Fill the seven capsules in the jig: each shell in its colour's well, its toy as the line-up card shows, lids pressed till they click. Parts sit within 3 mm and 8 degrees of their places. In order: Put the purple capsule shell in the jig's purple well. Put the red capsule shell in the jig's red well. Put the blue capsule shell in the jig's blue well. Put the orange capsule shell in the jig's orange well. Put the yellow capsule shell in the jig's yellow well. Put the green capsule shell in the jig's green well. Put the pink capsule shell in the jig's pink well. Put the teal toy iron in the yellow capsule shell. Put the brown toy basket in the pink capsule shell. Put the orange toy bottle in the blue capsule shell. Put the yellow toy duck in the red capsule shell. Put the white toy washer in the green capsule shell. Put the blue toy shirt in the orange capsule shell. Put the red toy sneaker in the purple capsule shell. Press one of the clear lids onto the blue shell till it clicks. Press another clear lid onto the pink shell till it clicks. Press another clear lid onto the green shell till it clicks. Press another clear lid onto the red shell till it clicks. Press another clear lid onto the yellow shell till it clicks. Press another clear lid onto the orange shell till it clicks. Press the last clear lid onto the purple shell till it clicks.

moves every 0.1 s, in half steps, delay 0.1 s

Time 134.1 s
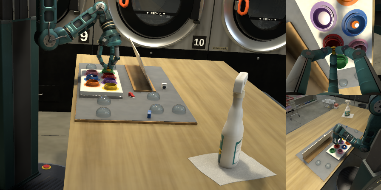C518 R472616702500600500425500566009t500488652i512507652m489506652e406589687

R506512506
R509524512
R507530511
R503530506
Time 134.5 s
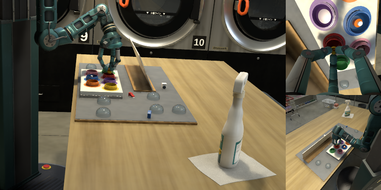C518 R473620704500600500425500566009t500488652i512507652m489506652e406589687

R499518502
R498506499
hold
hold
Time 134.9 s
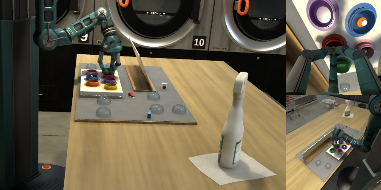C518 R473623704500600500425500566009t500488652i512507652m489506652e405589687

R502500501t500499500i501501500
hold
Rt500499500
Rt500499500i501501500
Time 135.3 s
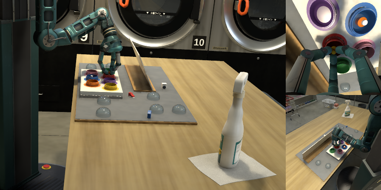C518 R473623704500600500425500566011t500486652i513508652m489506651e405589687

Rt500498500
hold
hold
hold
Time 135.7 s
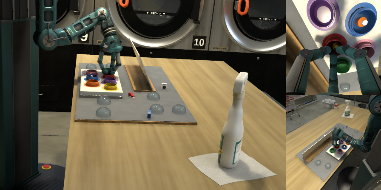C518 R473623704500600500425500566012t500485652i514508652m490506651e405589687

Ri499500500
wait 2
R500484500
R500468504
R501456517
R503454530
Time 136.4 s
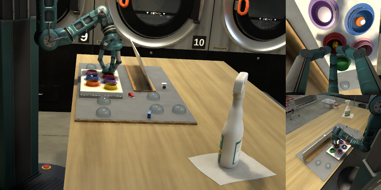C518 R473621704500600500425500566012t500484652i513508652m490506651e407589687

R503464530
R503476527
R501488514
R500496504
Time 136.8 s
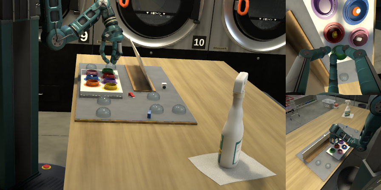C518 R474612711501600500425501566012t500484652i513508652m490506651e413589691

hold
hold
R506486482500492500500t500497500i503502500m494504501
R512470463500484500500t500491500i508504500m489506501
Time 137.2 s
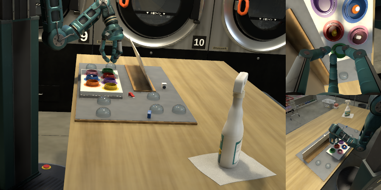C518 R474611711500600500425500566012t500484652i513508652m490506651e414589692

R525456443500478500500t500486500i512507500m485509501
R536448431500472500500i510506501m488507501
R546442430500470500500
R556440438500470500500
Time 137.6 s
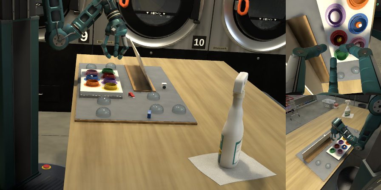C518 R479603700500600500415500553038t500472652i523513652m477513652e417588691

R569440455500472500500
R581446473498476499500
R591460496498478499500
R597480513500480500500
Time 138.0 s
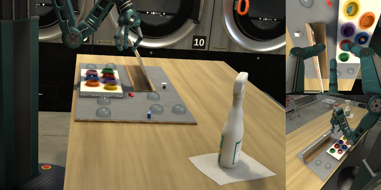C518 R493590690500600500406500535043t500470652i526515653m474515653e435584691

R595504524500482500500
R593526532498484499500
R586548532499486497500
R577564527501488498500
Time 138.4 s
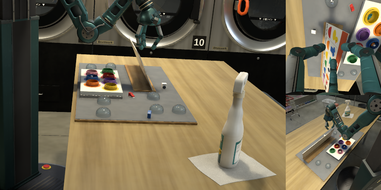C518 R511589693499600500403499523043t500470652i526515653m474515653e449578693

R569576520501492498500
R563584516501494498500
R553590508
R546590501500498496500
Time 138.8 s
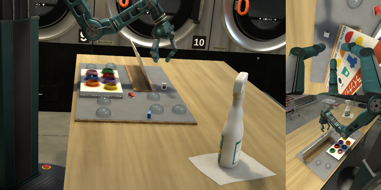C518 R529605698498600500401498514043t500470652i526515653m474515653e453576693

R534578497
R521556496
R511532497501500498500
hold
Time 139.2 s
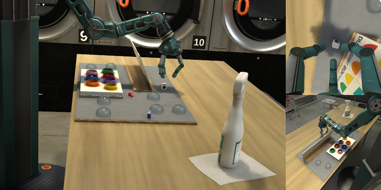C518 R537621698499600500401499513043t500470652i526515653m474515653e455574693

hold
hold
Ri495497500m506497500
hold
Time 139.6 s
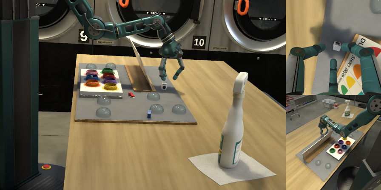C518 R537622698500600500401500513043t500470652i526515653m474515653e455574693

hold
hold
hold
hold
hold
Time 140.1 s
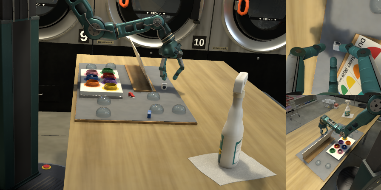C518 R537622698500600500401500513035t500470652i521512653m479512652e455574693

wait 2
R499516497
R498532496500498500500
R498536496
R498530499500498500500
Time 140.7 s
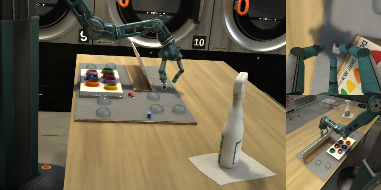C518 R537626697500600500401500512035t500470652i521512653m479512652e454575693

R500518500
hold
hold
R500500500
Ri499499500m501499500
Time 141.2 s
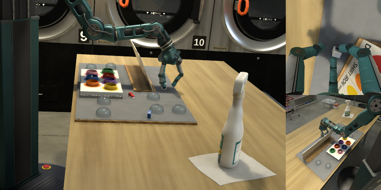C518 R537630697500600500401500512035t500470652i521512653m480512652e454575692

hold
hold
hold
Ri499499500m501499500
hold
hold
hold
Ri499499500m501499500
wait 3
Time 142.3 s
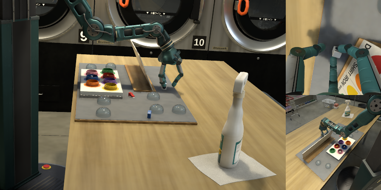C518 R537630697500600500401500512031t500470652i518511653m482510652e454575692

Ri499499500m501499500
hold
hold
Ri499499500
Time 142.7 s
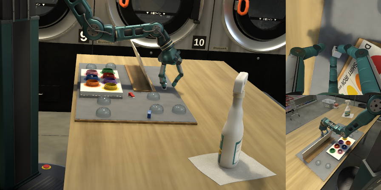C518 R537630697500600500401500512030t500470652i518510653m483510652e454575692

Rm501499500
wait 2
Ri498499500
R500498500
R500484500
R500472500i498499499
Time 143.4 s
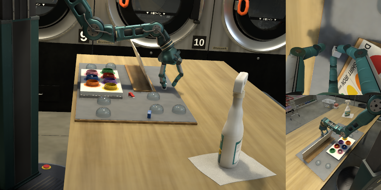C518 R537629697500600500401500512029t500470652i517510653m483510653e454575692

R500478500
hold
hold
hold
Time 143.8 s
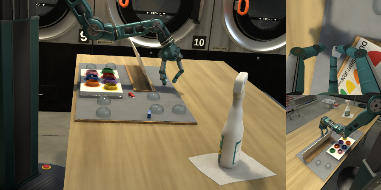C518 R537626697500600500401500512029t500470652i516509653m483510653e454575692

R486486515500496500500
R471470534500492500500
R454458550500488500500
R445448561500484500500
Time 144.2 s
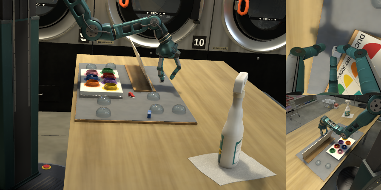C518 R533622702500600500400500508029t500470652i516509653m483510653e452576694

R442440566500484500500
R448434564499486502500
R453428560499490502500
R457420556501492503500
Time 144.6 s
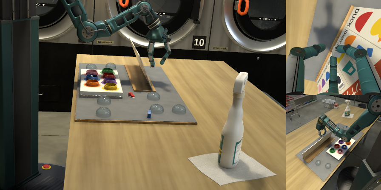C518 R523610714501600500400501498029t500470652i516509653m483510653e446579698

R461412547
R461410538502496501500
R450416529
R435430520
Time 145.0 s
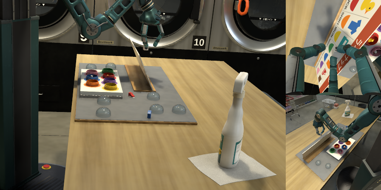C518 R514592724501600500400501493029t500470652i516509653m483510653e448577704

R417466514499502502500
R404504508499504502500
R403534507499506502500
R409550504499508502500
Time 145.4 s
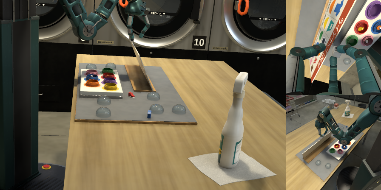C518 R497584728501600500400501494029t500470652i516509653m483510653e443579707

R417566499499510502500
R427576494501512503500
R442584484501512503500
R458586477500512500500
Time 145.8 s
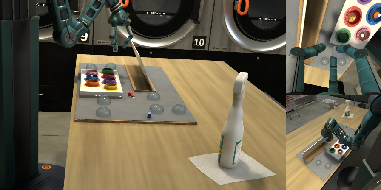C518 R477600728500600500400500502029t500470652i516509653m483510653e424587700

R475574476500510500500
R487556478500508500500
R495530488
hold
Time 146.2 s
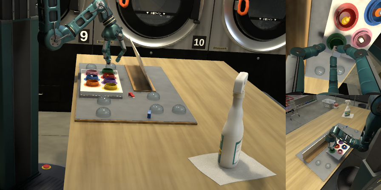C518 R472613723500600500400500509029t500470652i516509653m483510653e410589690

R500500500
hold
R500502500
R500516500
R500530500
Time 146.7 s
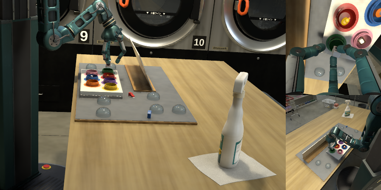C518 R472615723500600500400500509029t500470652i516509653m483510653e409589689

R500536500
R498534499
R498520499
hold
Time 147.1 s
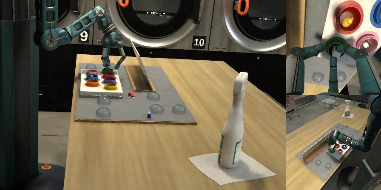C518 R472622723500600500400500509029t500470652i516509653m483510653e406589687

R500500500
hold
Ri501501500m499501500
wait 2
Ri501501500m499501500
hold
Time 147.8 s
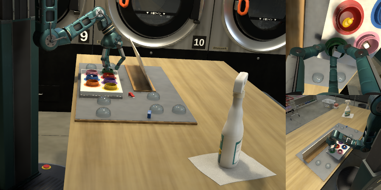C518 R472623723500600500400500509030t500470652i517510653m482510653e406589686

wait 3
Ri501500500
hold
hold
R500482500
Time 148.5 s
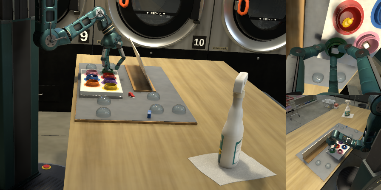C518 R472623723500600500400500509032t500470652i519511653m481511653e406589686

R497464505
R486456520
R475456534
R472464535
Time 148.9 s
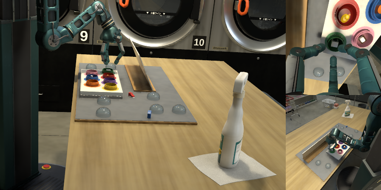C518 R470615725500600500400500509032t500470652i519511653m481511653e408589688

R479478527
R489490514
hold
hold
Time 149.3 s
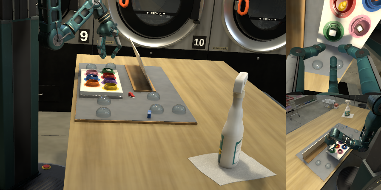C518 R466611730500600500400500509032t500470652i519511653m481511653e411589691

hold
R507496481500506500500i508504499m493504499
R515494460500514500500
R525502434500524500500
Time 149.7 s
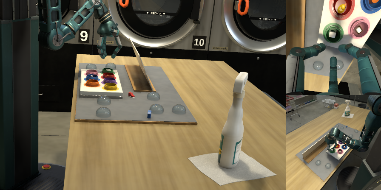C518 R467610728500600500401500512037t500470652i522513653m478512652e410589691

R535510414500532500500m497502500
R539512402500536500500
R539510400500536500500
R538510401498536499500
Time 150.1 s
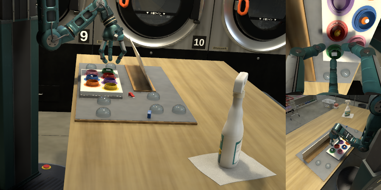C518 R474612709500600501406499535044t500470652i526515652m474515652e409589688

R539510402497536501500
R539510402498536499500
R541510403498534499500
R539510402498534499500
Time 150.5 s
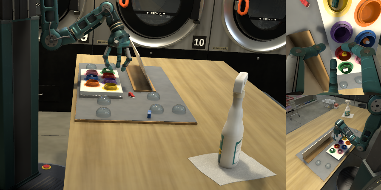C518 R482614688500600501419499559044t500470652i526515652m474515652e411589688

R542508402498536499500
R542508402497536501500
R542508402497536501500
R542508402497536498500
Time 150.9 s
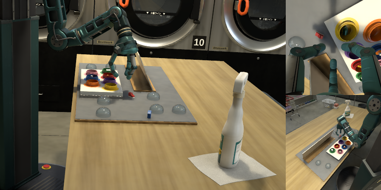C518 R491616667499600501437499577044t500470652i526515652m474515652e420588687

R542508402498536499500
R542508402498536499500
R541508403498536499500
R543510404497536501500
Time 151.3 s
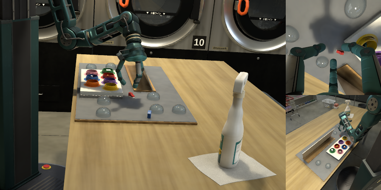C518 R500618646500600501460499592044t500470652i526515652m474515652e432585681

R543510404498536499500
R543510404498534499500
R543510404498534499500
R540510405498536499500
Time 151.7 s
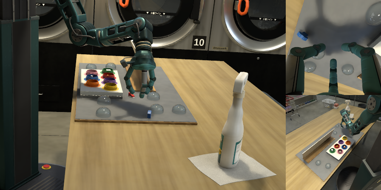C518 R509621625500600501485499599044t500470652i526515652m474515652e446578671

R538510409498534499500
R532508426497528501500
R524506447498520499500
R512502472498510499500
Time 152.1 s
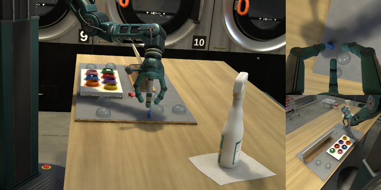C518 R516623607499600500508500600044t500470652i526515652m474515652e459565658

hold
hold
hold
Ri494496501m506496501
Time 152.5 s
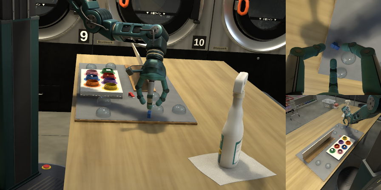C518 R517623605500600500511500599044t500470652i526515652m474515652e462561656

hold
Ri493496500m507496500
Ri494497499m505497499
hold
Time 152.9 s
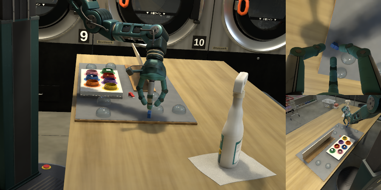C518 R517623605500600500511500599034t500470652i520512653m480511653e462561656

Rm502499500
hold
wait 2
R500516500
R498532499
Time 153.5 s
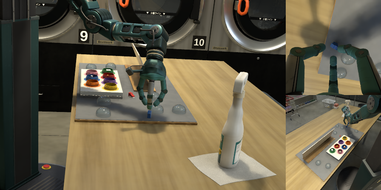C518 R517623605500600500511500599030t500470652i517510652m483510653e462561656

R499538497
R501532498
R500518500
hold
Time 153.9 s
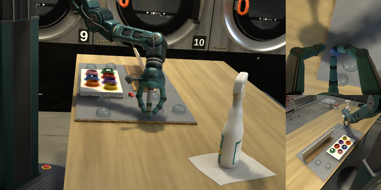C518 R517630605500600500511500599030t500470652i517510652m483510653e463560655

R500500500
hold
hold
Ri499499500m501499500
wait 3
Ri499499500m501499500
hold
hold
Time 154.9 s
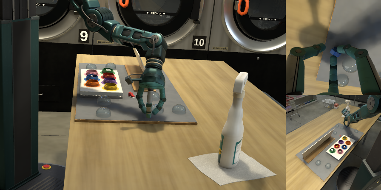C518 R517631604500600500511500599027t500470652i516509652m484509653e463560655

hold
Ri499499500m501499500
hold
hold
hold
Ri499499500m501499500
hold
hold
Rm501499500
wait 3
Rm502499499
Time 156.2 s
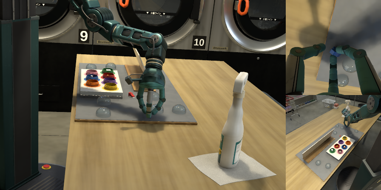C518 R517631604500600500511500599024t500470652i514508652m486508653e463560655

hold
hold
R500498500
R500484500
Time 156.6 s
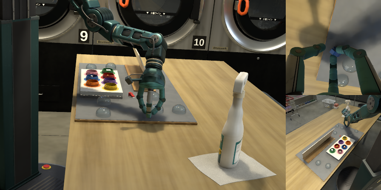C518 R517630604500600500511500599024t500470652i514508652m487507653e463560655

R500472500m501499500
R500478500
hold
hold
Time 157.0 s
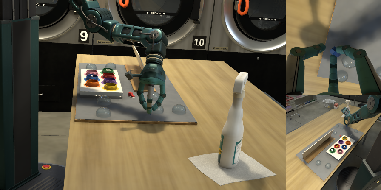C518 R517626604500600500511500599024t500470652i514508652m487507653e462561656

hold
R486492515500498500500
R469482533500494500500
R450480554500490500500
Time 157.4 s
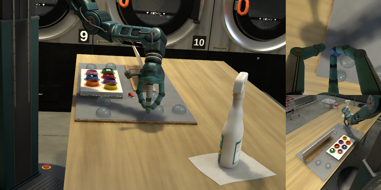C518 R515625607500600500509500600024t500470652i514508652m487507653e461563657

R437480567500488500500
R430482575502486501500
R432482576502486501500
R432484576502486501500
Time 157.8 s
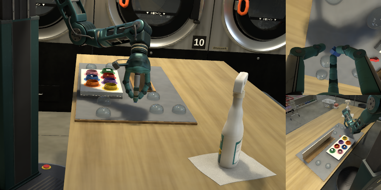C518 R502621621500600500500500600024t500470652i514508652m487507653e446577667

R430486575502486501500
R430486575501486503500
R429486577501486503500
R429488577502486501500
